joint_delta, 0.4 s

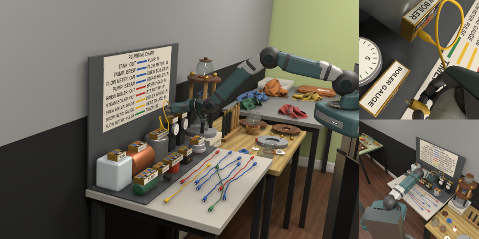R joints 32 71 70 -41 -84, 734 -455 229, 35 -92 -19, 93 36 -2, 0, tips 17 37 105, 18 58 108, 6 45 63. Torso joints 779. Base. Camera 1185 1619 777, -23 -93 -27, -97 22 6

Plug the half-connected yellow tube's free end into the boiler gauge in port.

R501506496490507499t503518490i504481488m500500500 B500500500
